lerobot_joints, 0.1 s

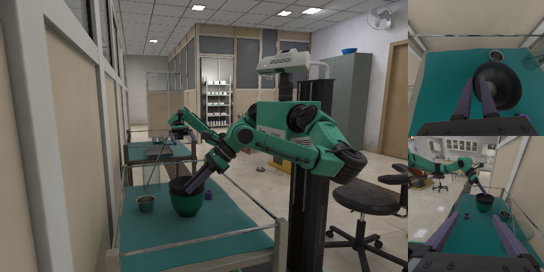R joints 36 25 -2 97 102 -98 131, 496 -87 966, -1 95 -30, 100 1 0, 80. L joints 30 62 -18 104 -117 65 22, 556 240 890, 68 -18 -71, -8 -98 17, 16. Torso joints 651. Camera 703 896 1164, -28 -94 -17, -96 29 -1
{"right_j1.pos": 36.5, "right_j2.pos": 24.8, "right_j3.pos": -1.7, "right_j4.pos": 96.6, "right_j5.pos": 101.6, "right_j6.pos": -97.6, "right_j7.pos": 131.2, "right_grip.pos": 100, "left_j1.pos": 29.8, "left_j2.pos": 61.7, "left_j3.pos": -18.3, "left_j4.pos": 104.3, "left_j5.pos": -117.4, "left_j6.pos": 64.6, "left_j7.pos": 22.3, "left_grip.pos": 20, "t1.pos": 650.8}

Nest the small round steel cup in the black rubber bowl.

{"right_j1.pos": 36.5, "right_j2.pos": 24.8, "right_j3.pos": -1.7, "right_j4.pos": 96.4, "right_j5.pos": 101.6, "right_j6.pos": -97.6, "right_j7.pos": 131.1, "right_grip.pos": 100, "left_j1.pos": 37.0, "left_j2.pos": 59.3, "left_j3.pos": -20.1, "left_j4.pos": 104.7, "left_j5.pos": -118.9, "left_j6.pos": 72.7, "left_j7.pos": 24.9, "left_grip.pos": 20, "t1.pos": 650.8}
